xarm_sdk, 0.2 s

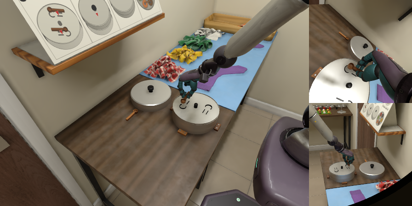R 474 -126 955, 1 0 -100, 100 3 1, 5, tips 15 36 124, 24 56 126, 6 57 125, -10 42 56, -22 42 51. Base. Camera 226 444 1465, 44 -60 -67, -82 -57 -3
arm.set_servo_cartesian([474.3, -126.5, 954.6, 179.5, -0.1, 91.9])
arm.set_gripper_position(48)
arm.move_thumb(14.9, 36.5, 124.4)
arm.move_index(23.7, 56.3, 125.9)
arm.move_middle(6.3, 57.5, 125.1)
arm.move_ring(-10.1, 42.4, 56.1)
arm.move_little(-22.0, 42.1, 50.9)
base.move(0.0, 0.0, 0.0)

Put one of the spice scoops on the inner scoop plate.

arm.set_servo_cartesian([476.6, -130.7, 948.0, 179.6, 0.5, 89.2])
arm.set_gripper_position(0)
arm.move_thumb(16.1, 47.6, 120.3)
arm.move_index(22.3, 49.3, 123.5)
arm.move_middle(5.6, 53.0, 122.9)
arm.move_ring(-10.6, 41.9, 56.7)
arm.move_little(-21.7, 42.1, 50.7)
